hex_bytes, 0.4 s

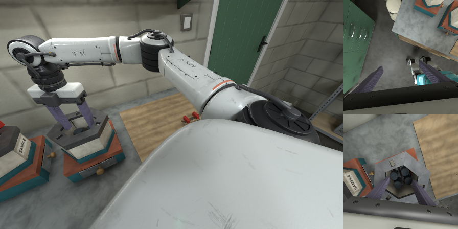R -341 353 337, -1 100 0, 100 1 2, 81. L -391 95 -228, 0 100 0, 47 0 88, 128. Base. Head -62 41. Camera 1350, 0 66 75, 100 0 0

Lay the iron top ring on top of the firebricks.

8028067EE8137F87FF72B800800800800800800000800800800800800
